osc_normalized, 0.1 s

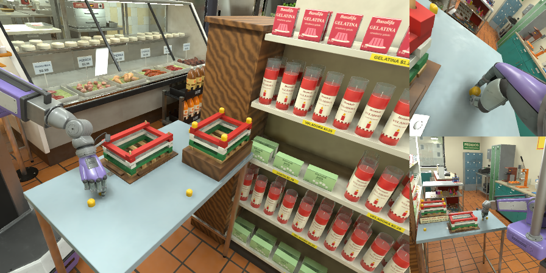R 666 9 16, 0 0 -100, 87 -50 0, 3, tips 15 32 122, 16 65 123, 7 34 83, -8 30 75, -17 31 67. Base. Camera 1211 -476 656, -29 81 -50, 92 39 9

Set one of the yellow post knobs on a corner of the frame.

[-0.010, 0.019, 0.092, 0.000, 0.001, -0.031, 1.00, 0.003, 0.008, -0.004, 0.003, -0.011, -0.007, 0.002, -0.004, -0.008, 0.000, -0.002, -0.007, 0.000, -0.002, -0.009, 0.000, 0.000, 0.000]
